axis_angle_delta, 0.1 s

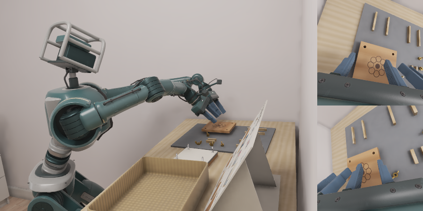R 652 66 91, 66 -13 -74, -54 -77 -35, 36. L 713 153 92, 42 -45 -79, -58 -80 15, 70. Base. Camera 226 -1266 493, 12 97 -22, 99 -14 -9

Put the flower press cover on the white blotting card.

right position: 0.0 0.0 -1.0
left position: 0.0 0.0 -1.0
base: 0.0 0.0 0.0
